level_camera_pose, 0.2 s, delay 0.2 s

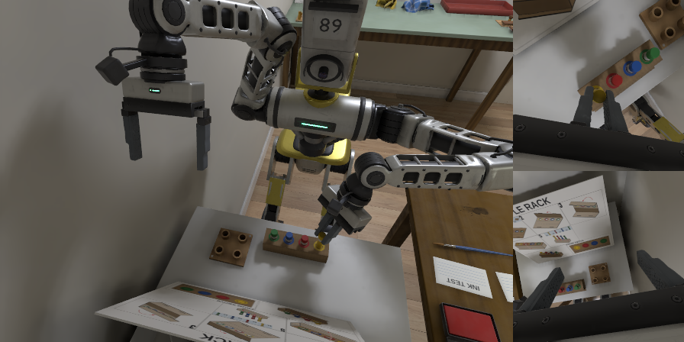R -150 304 324, -8 90 -43, -97 3 24, 110. L 155 600 347, -37 91 -20, -48 0 87, 17. Base. Camera 689, -1 72 69, 100 2 0
R462576331492590457403503524110 L539650337463591480452500587017 B500500500

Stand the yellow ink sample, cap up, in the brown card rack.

L539656337463591480452500587013
